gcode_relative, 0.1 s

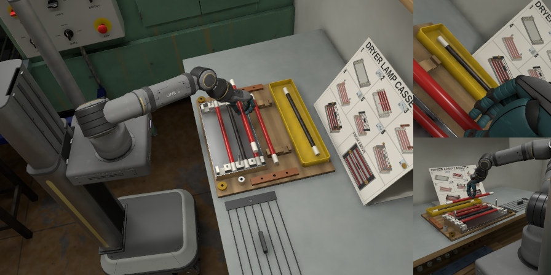R 523 -19 131, 1 0 -100, 99 10 1, 10, tips 13 28 104, 20 51 105, 6 50 105. Base. Camera 460 -816 1009, -6 63 -78, 99 -8 -13

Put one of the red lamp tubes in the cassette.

G91 G1 X-24.0 Y-2.6 Z-6.3 A0.0 B0.0 C0.0 S0.0
